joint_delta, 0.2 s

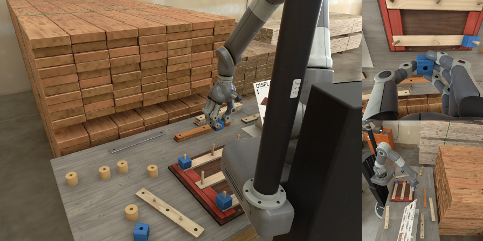R joints 20 24 28 124 -22 41 -102, 487 50 156, -2 7 -100, -27 96 7, 34, tips 0 -24 175, 30 17 175, 0 33 179, -30 14 175. Torso joints 855. Base. Camera -435 428 701, 85 -20 -48, -23 -97 0

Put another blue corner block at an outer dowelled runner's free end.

R561500493504490505419485t500514495i500501501m500473492r500500500 B500500500
